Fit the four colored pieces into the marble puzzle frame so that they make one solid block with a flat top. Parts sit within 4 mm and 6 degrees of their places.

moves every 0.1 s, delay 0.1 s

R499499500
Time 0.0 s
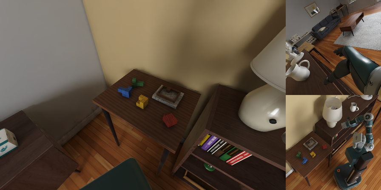C545 R627570243589544492488506401096t515488623i521606624m504606625r487607622l472604602e591500210 E558545

B496502502
B485507506
B470514511
B456520516
B448523519
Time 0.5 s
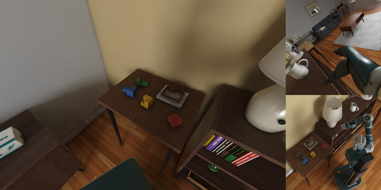C545 R626570243589545492488506401096t515488623i521606624m504606625r487607622l472604602e589500210 E558545

B446524520
B451522518
B462518515
B476511510
B491504505
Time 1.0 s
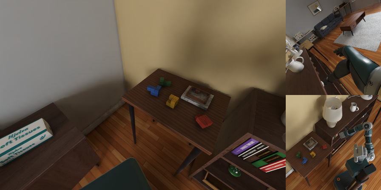C545 R628570243589544492488506401096t515488623i521606624m504606625r487607622l472604602e594500210 E558545

B499502508
R501501500 B501505518
B499510533
B496515545
B494519556
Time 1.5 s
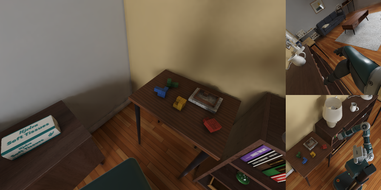C545 R627570243589545492488506401096t515488623i521606624m504606625r487607622l472604602e591500208 E558545

B493522565
B493524573
B493525578
B492526581
B492526583
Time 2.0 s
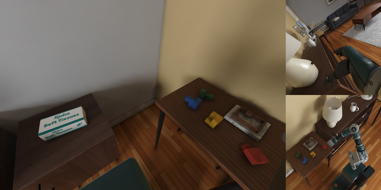C545 R627570243589545492488506401096t515488623i521606624m504606625r487607622l472604602e591500210 E558545

B492526583
B492526581
B493524576
B494522569
B495519560
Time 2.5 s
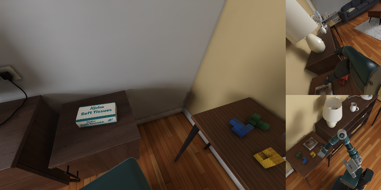C545 R627570243589545492488506401096t515488623i521606624m504606625r487607622l472604602e591500206 E558545

B495517550
B496513539
B498509527
B499504514
hold
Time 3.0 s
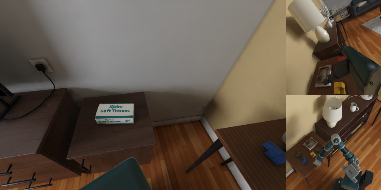C545 R628570243589545492488506401096t515488623i521606624m504606625r487607622l472604602e591500209 E558545

hold
hold
hold
hold
hold
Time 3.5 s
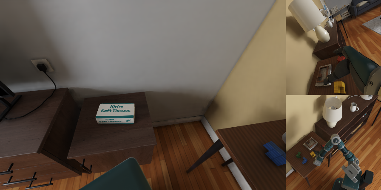C545 R627570243589545492488506401096t515488623i521606624m504606625r487607622l472604602e591500210 E558545

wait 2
R499496500e501497500
R499490500e501491500
R498483500e500485500
R498478500e500481500
R498473501e499477499
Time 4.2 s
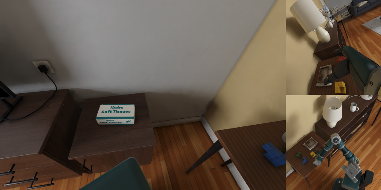C545 R627570243589545492488506401096t515488623i521606624m504606625r487607622l472604602e591499210 E558545

R499472501e499476498
R499475500e500478499
R499477500e501479500
R499478500e501478501
R498477501e501478501
